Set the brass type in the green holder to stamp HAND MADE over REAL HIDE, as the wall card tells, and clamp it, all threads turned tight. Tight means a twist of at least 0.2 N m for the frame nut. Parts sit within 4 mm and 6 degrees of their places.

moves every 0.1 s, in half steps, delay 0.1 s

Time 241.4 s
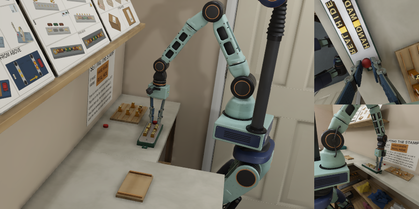C520 R517701739500600499407500536025e568560725

hold
hold
R502500501500532500500
R501498498500562500500
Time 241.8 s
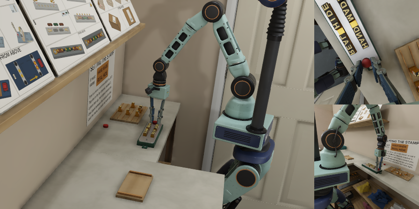C520 R517701739500600500408500538025e567560725

R502498497500574500500e497500486
R501498498500570500500
R501498498500546500500
hold
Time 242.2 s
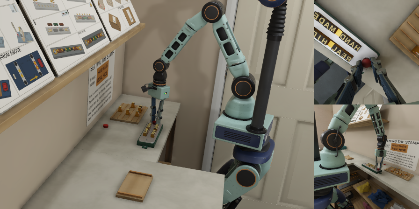C520 R517701739500600500435500576025e567560722

hold
R501498498500504500512
hold
hold
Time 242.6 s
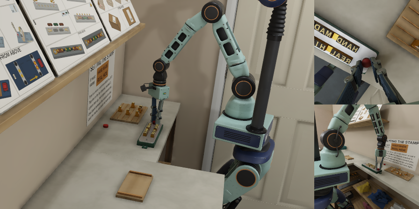C520 R517701739500600500442500581026e566560721

hold
R499498502
R500486500
R496472500500496500511
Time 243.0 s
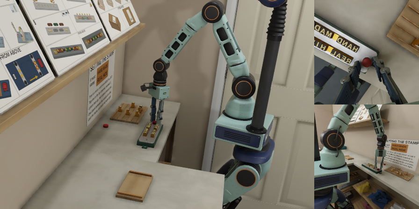C520 R517701739500600500443500582037e567560721

R482462496500480500500
R460462492498458499500
R430470488498430499500
R407482487500406500500
